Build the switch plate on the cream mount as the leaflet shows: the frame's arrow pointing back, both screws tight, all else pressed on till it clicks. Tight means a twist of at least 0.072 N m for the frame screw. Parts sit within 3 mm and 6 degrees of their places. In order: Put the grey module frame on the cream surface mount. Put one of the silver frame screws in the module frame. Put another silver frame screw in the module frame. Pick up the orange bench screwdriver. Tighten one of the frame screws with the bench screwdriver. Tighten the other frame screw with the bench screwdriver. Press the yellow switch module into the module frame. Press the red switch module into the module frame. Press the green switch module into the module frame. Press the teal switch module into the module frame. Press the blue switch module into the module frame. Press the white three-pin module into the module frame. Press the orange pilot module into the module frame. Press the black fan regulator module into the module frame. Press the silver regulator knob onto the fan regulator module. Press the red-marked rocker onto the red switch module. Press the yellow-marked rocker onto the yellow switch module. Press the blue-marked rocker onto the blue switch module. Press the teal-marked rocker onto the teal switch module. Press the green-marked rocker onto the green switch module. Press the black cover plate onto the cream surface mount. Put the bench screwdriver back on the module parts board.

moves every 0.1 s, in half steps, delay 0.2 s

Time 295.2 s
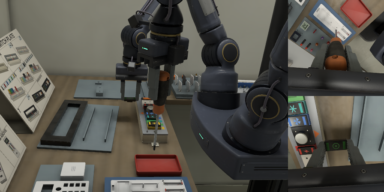C523 R494612501500600501400500491042e534496535 L511567405500600501573499569033e586489398

R566504436e508496464
R553512450e501500463
R536522468e491504465
R519520482e489506475
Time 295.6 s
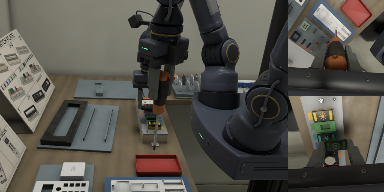C523 R510613485500600501400500491042e537494527 L511567405500600501573499569033e586489398

R507510494e493504490
hold
hold
hold
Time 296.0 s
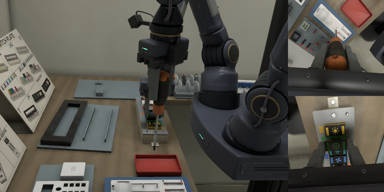C523 R514616480500600501400500491042e535495521 L511567405500600501573499569033e586489398

hold
hold
R501500503
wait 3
R502502501499498502500
R501506503
R501508503
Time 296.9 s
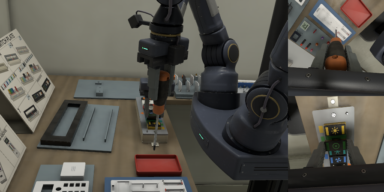C523 R514617481500600501400500491042e535495521 L511567405500600501573499569033e586489398

R501510503
R502510501500498500500
R502510501
R501510503
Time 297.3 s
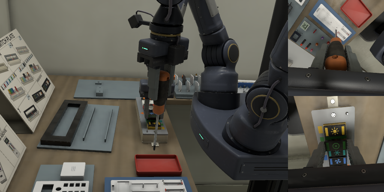C523 R514618481499600500400499490042e534495520 L511567405500600501573499569033e586489398

R501510503
R502508501
R502508501
R502508501
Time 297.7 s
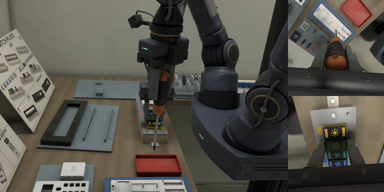C523 R514621481499600500401499489042e533496519 L511567405500600501573499569033e586489398

R501510503
R501514503
R502500501
hold
